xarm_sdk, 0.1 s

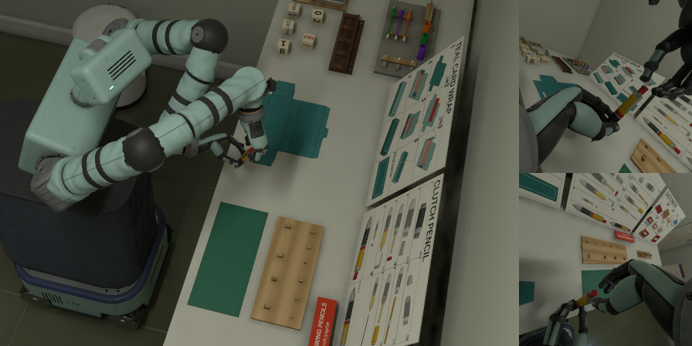R 549 -12 206, -28 15 -95, 60 -74 -29, 18, tips 13 24 104, 18 55 105, 3 55 105. L 518 3 120, 87 -41 -26, -43 -90 0, 10, tips 15 -27 104, 18 -49 106, 3 -49 104. Base. Camera 791 -1051 1777, -11 52 -84, 97 24 2
right.set_servo_cartesian([549.1, -12.3, 206.1, -162.9, 7.0, 41.1])
right.set_gripper_position(192)
right.move_thumb(12.5, 24.4, 104.3)
right.move_index(17.6, 55.2, 105.2)
right.move_middle(3.5, 55.1, 105.1)
left.set_servo_cartesian([517.6, 3.3, 119.8, -179.0, -75.0, -26.3])
left.set_gripper_position(103)
left.move_thumb(14.9, -26.9, 104.4)
left.move_index(18.0, -49.5, 105.5)
left.move_middle(3.3, -49.1, 104.5)
base.move(0.0, 0.0, 0.0)

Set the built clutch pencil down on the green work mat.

right.set_servo_cartesian([550.3, -12.3, 208.7, -162.9, 7.0, 41.2])
right.set_gripper_position(195)
right.move_thumb(11.9, 24.7, 104.4)
right.move_index(17.5, 55.0, 105.1)
right.move_middle(3.7, 55.8, 105.1)
left.set_servo_cartesian([517.6, 3.3, 119.9, -178.8, -75.0, -26.5])
left.set_gripper_position(0)
left.move_thumb(16.1, -49.9, 95.4)
left.move_index(16.2, -32.3, 98.5)
left.move_middle(3.8, -42.8, 101.4)
